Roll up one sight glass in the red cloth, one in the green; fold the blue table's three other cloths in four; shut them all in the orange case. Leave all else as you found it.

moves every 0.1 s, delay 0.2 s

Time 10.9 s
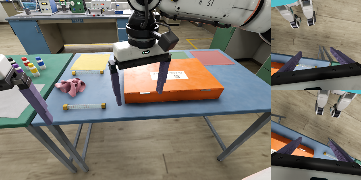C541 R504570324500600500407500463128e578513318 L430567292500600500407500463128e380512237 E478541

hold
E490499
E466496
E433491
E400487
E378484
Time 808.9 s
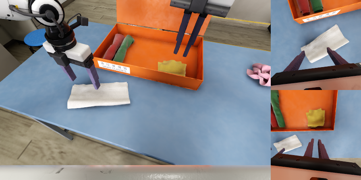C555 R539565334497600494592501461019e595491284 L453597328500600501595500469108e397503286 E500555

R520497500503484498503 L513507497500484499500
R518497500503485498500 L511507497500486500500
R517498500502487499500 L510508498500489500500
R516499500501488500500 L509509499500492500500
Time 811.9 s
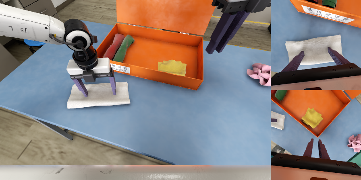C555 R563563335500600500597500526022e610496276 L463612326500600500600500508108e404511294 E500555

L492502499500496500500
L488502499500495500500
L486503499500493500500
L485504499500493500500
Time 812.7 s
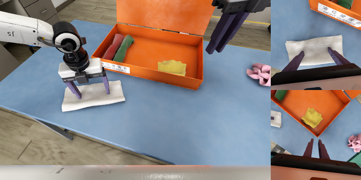C555 R563563335500600500597500526022e609496276 L455613325500600501598500521108e398511290 E500555

L484503498500493500500
L484503498500493500500
L484503498500493500500
L485503498500493500500
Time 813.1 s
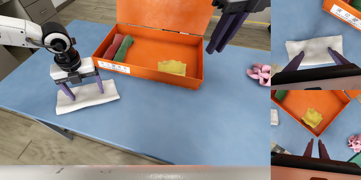C555 R563563335500600500597500526022e610496276 L449613325500600500595500531108e393511287 E500555

L485503498500493500500
L484502498500493500500
L484503498499493500500
L484503499499493500500
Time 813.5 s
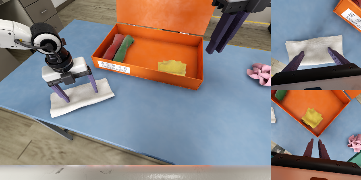C555 R563563335500600500597500526022e609496276 L443613324500600501591500541108e389511283 E500555

L484502498500493500500
L484503498500493500500
L485503498500493500500
L484503499500493500500
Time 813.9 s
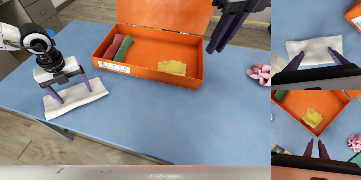C555 R563563335500600500597500526022e610496276 L436613323500600500586500551108e384512279 E500555

L484502499500493500500
L484502498500493500500
L484503498500493500500
L484503498500493500500
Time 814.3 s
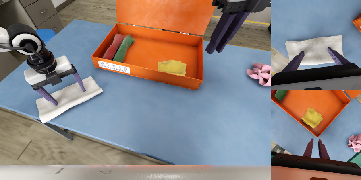C555 R563563335500600500597500526022e610496276 L430613323500600500581500559108e381513276 E500555

L484503499500493500500
L484502499500493500500
L484503498500493500500
L485503498500494500500
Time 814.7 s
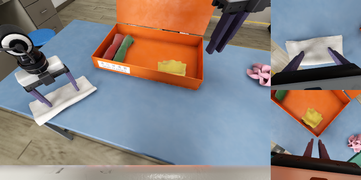C555 R563563335500600500597500526022e609496276 L424613322500600500574500567108e378514272 E500555

L484502498500493500500
L484502499500493500500
L484503499500493500500
L485503498500493500500
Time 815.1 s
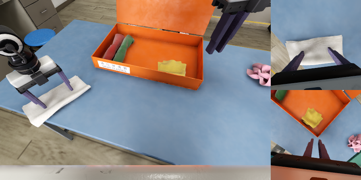C555 R563563335500600500597500526022e609496276 L418613322500600500567500574108e375516267 E500555

L486503498500494500500
L488502499500495500500
L492502499
hold
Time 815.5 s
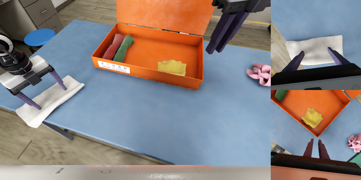C555 R563563335500600500597500526022e609496276 L412613321500600500560500580108e372517264 E500555

hold
hold
L499500500
L499498500500500500493e499503499
L499494500e497505496
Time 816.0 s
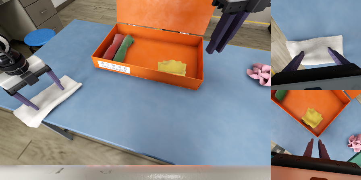C555 R563563335500600500597500526022e609496276 L410613321500600500558500582108e372517263 E500555

L499490499501499500485e495505492
L498485496503499499500e490509482
L495481492505500497490e485514469
L491478487509500494500e482522454
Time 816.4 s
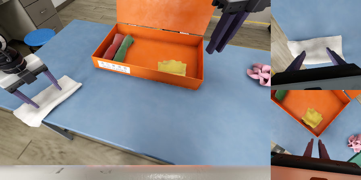C555 R563563335500600500597500526022e610496276 L410610321500600500557499582093e371519261 E500555

L488477483511500492492e483526441
L486480480513500491500
L487484480513500491492
L486490480513500490500
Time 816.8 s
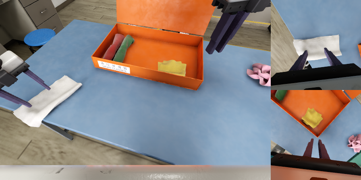C555 R563563335500600500597500526022e610496276 L406601315508599513556485581075e363528242 E500555

L486495480514500490492
L486498480514500490500
L486499480514500490493
R500500500 L486500480514500490500
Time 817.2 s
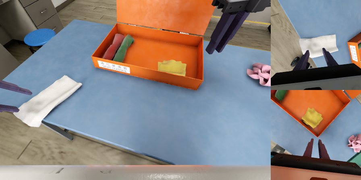C555 R563563335500600500597500526022e610496276 L400596307522592533552460575059e365545212 E500555

L487500479514500490497
L487501480514500490500
L487502482514500490500
L489505485514500490500e528514476
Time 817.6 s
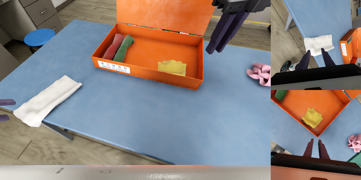C555 R563563335500600500597500526022e610496276 L394596298536578552544437564049e378559190 E500555

L492509487514501490500e523508481
L494513490514501490500e518506486
L495515493515500490497e510499490
L495516493514500490500e504495493
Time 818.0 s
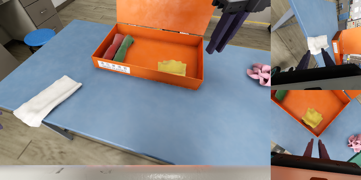C555 R563563335500600500597500526022e610496276 L389598290548555568532417545049e392567177 E500555

L495515493514500491500e501499498
L496515495514500492500e501506503
L498514497512500492500e502512507
L500514500511500493500e501515510
